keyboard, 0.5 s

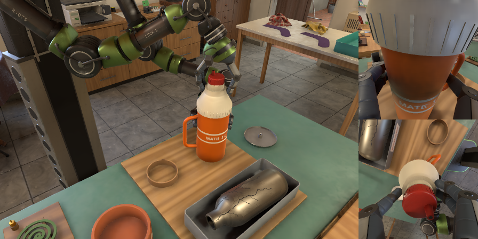R 109 377 682, 0 100 0, -91 0 41, 65, tips 0 -41 145, 12 41 147, -12 41 147. L 104 517 685, -1 19 -98, -100 0 1, 96, tips 0 55 145, 12 -59 146, -12 -58 146. Base. Camera 1520, -1 59 81, 100 1 0

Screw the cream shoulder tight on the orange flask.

R> e6 x21 thumb 0 13 -2 index 0 -10 -1 middle 0 -11 -1 L> a1 r1 q5 x15
